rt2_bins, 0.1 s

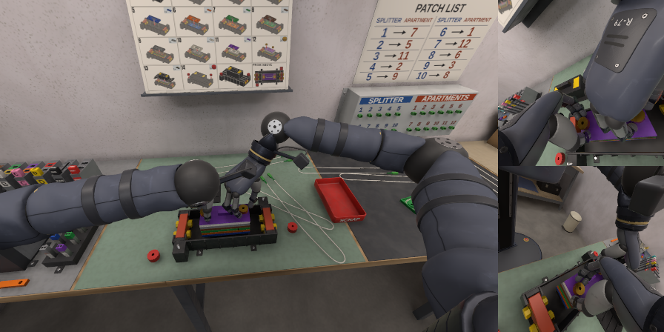R 460 -140 98, 0 0 -100, -27 96 0, 26, tips 15 27 124, 24 69 126, 6 68 125, -9 40 57, -22 40 53. L 486 -41 99, 0 0 -100, -100 -9 0, 27, tips 14 -26 124, 24 -67 125, 6 -68 125, -9 -40 60, -21 -39 55. Base. Head -20 39. Camera 131 -30 517, 73 -27 -62, -35 -94 0

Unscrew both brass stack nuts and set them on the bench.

0 128 127 128 128 128 91 181 128 128 128 128 128 128 128 128 128 128 128 128 128 128 128 128 128 128 128 128 91 182 128 128 128 128 128 128 128 128 128 128 128 129 128 128 129 128 128 128 128 128
